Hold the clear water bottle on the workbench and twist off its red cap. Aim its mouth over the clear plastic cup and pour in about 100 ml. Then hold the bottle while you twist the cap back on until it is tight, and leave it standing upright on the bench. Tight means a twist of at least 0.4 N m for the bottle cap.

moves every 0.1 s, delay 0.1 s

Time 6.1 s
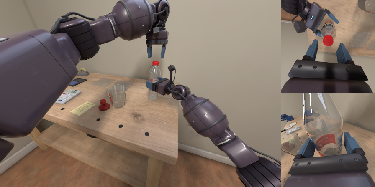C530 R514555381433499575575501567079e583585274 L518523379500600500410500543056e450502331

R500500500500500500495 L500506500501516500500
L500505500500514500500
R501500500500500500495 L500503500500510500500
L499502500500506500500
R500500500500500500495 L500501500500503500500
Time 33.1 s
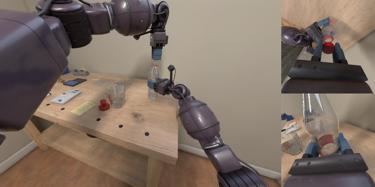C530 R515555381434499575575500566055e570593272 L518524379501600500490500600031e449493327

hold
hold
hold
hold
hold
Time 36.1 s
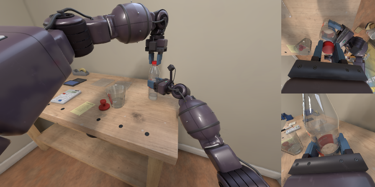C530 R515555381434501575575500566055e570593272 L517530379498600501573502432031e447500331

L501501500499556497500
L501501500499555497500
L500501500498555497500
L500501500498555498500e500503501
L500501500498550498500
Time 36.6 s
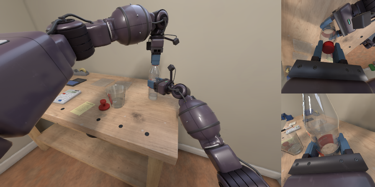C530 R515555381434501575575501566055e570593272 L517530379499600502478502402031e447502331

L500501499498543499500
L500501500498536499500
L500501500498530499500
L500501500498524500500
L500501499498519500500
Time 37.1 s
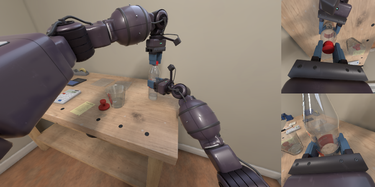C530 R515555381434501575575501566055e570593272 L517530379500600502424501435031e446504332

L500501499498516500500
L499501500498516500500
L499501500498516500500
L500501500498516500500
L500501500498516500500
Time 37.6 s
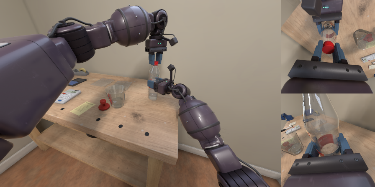C530 R515555381434501575575501566055e570593272 L517530379500600502408501462031e446505332

L500501500499516501500
L499501499499516501500
L499501499498516500500
L499501500498516500500
L500501500499516501500e502498498
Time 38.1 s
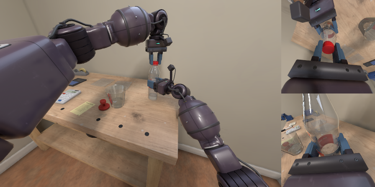C530 R514555381434501575575501566055e570593272 L517530379501600501400501490031e446505332

L500501500499517501500
L499501500499517500500
L499502500499513500500
R500500500500500500500 L500500500500500500500
hold
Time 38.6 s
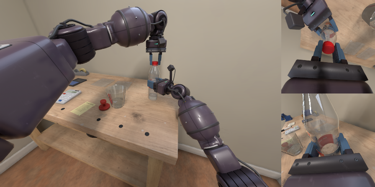C530 R515555381435500576576501565055e569593272 L517531379501600501401501510031e446505332

hold
hold
hold
L500500500500498500535
L500500500500499500500
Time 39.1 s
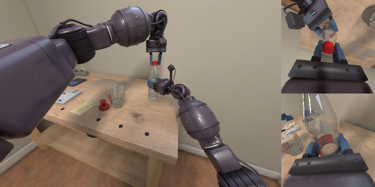C530 R515555381434500575575501566055e570593272 L517531379501600502400501508031e446505332

hold
hold
hold
hold
hold
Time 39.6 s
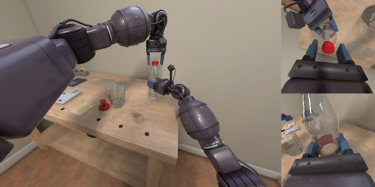C530 R515555381435500576576501565055e569593272 L517531379501600502400501508066e446505332

hold
hold
hold
R500500500500500500539
L500499500
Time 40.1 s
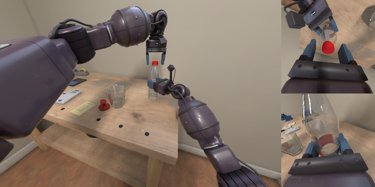C530 R515555381435500576576501565055e569593272 L517531379501600502400501507066e446505332

L500496500
L500489500
R500500500 L500481500
R501500499 L498477499502500499500
R502500498 L496476498504500498500
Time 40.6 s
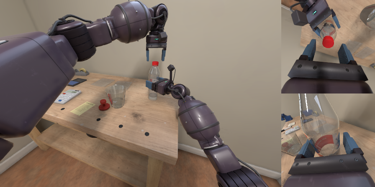C530 R515555381435500576576501565093e569593272 L517523379502600503400501507066e447502331

R506499493 L491480496508500496500
R511497488 L488485495512500494500
R515495483 L485488494514499492500
R519493479 L484488493514499492500
R521490476 L484488493515500492500
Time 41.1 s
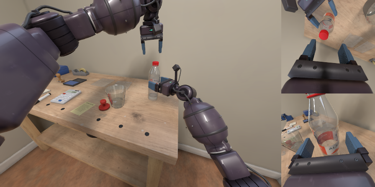C530 R521553374435500576576501565094e575597267 L511515376513596524401511508066e430499330

R523484475 L485489493515500492500
R523479474 L485489493514500492500
R524475474 L486490493513500492500
R520478478 L488492494511499494500
R513485485 L492494496508499496500
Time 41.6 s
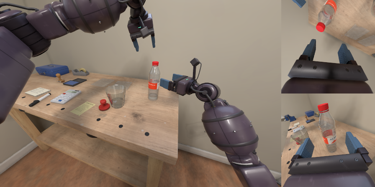C530 R533542360435500576576500565094e586598261 L503509372526584547404523513066e412499326

R507492492 L496497499504500498500
L498499500
hold
hold
R500500500
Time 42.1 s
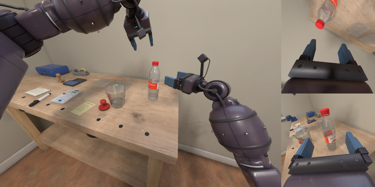C530 R535540358435500576576500565094e588597261 L502508372528582550404524514066e410499325

hold
hold
hold
hold
hold
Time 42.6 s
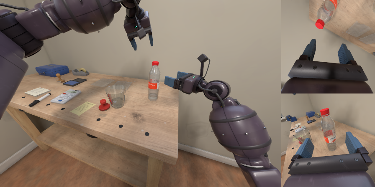C530 R535540358435500576576500565094e588597261 L502508372528582550404524514066e410499325

hold
hold
hold
hold
hold
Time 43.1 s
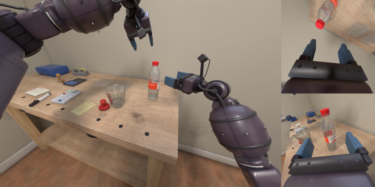C530 R535540358435500576576500565094e588597261 L502508372528582550404524514066e410499325

hold
hold
hold
hold
hold
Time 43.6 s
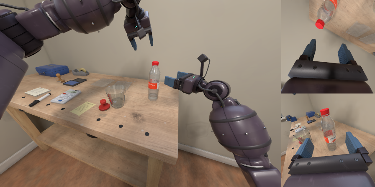C530 R535540358435500576576500565094e588597261 L502508372528582550404524514066e410499325

done
